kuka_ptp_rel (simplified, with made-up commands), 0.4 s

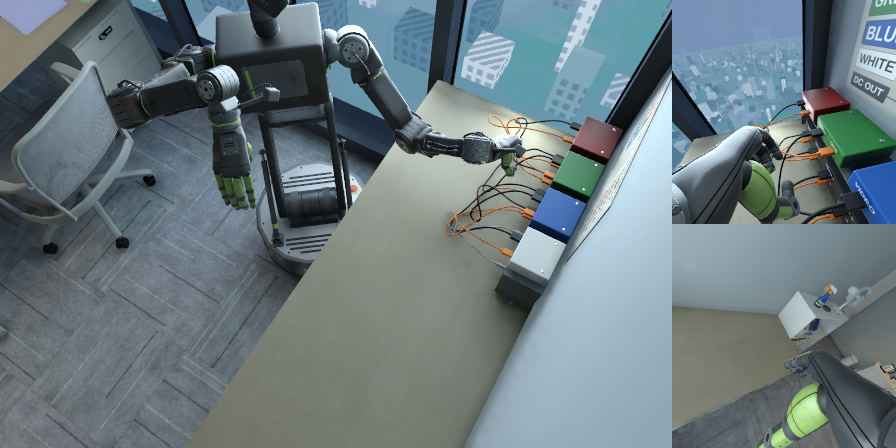R joints 123 19 -77 79 -96 101 -121, 503 -51 525, 0 0 -100, 100 0 0, 96, tips 15 -12 123, 21 106 124, 4 106 125, -13 107 122, -28 104 102. L joints 30 27 28 94 -44 -115 97, 355 641 198, 23 43 -87, 86 -50 -1, 18, tips 17 -24 107, 17 -70 108, 6 -44 74, -10 -41 66, -21 -39 60. Torso joints 473. Base. Camera 1136 160 1526, -45 -3 -89, 10 99 -8

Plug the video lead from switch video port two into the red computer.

R: PTP_REL {A1 0.07, A2 -0.11, A3 0.01, A4 -0.03, A5 0.02, A6 0.06, A7 0.06}
L: PTP_REL {A1 4.75, A2 -6.44, A3 0.87, A4 -1.72, A5 -8.03, A6 3.04, A7 -1.92}
L: GRIP(18.6)
